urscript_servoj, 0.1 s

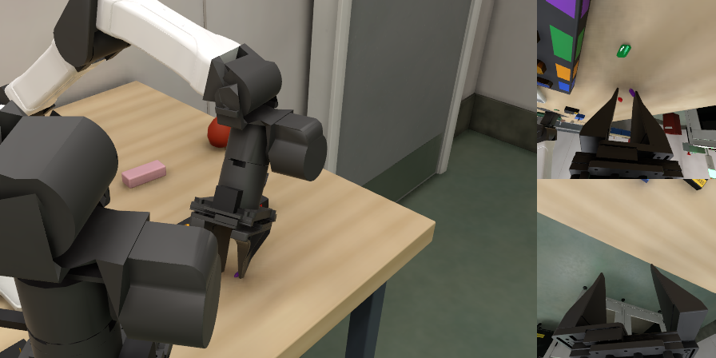R joints 1 26 72 83 89 -2, 397 -295 972, -3 2 -100, -5 100 2, 75. L joints 25 52 54 69 61 -76, 483 48 864, -14 -48 -87, 97 -23 -4, 26. Camera 604 -558 1400, -11 84 -54, 99 14 2
servoj([0.0110, 0.4581, 1.2601, 1.4505, 1.5537, -0.0352]) # right
rq_move(0) # right
servoj([0.4421, 0.9067, 0.9449, 1.2056, 1.0567, -1.3264]) # left
rq_move(167) # left

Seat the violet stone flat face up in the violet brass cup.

servoj([0.4421, 0.9070, 0.9449, 1.2011, 1.0567, -1.3268]) # left
rq_move(177) # left
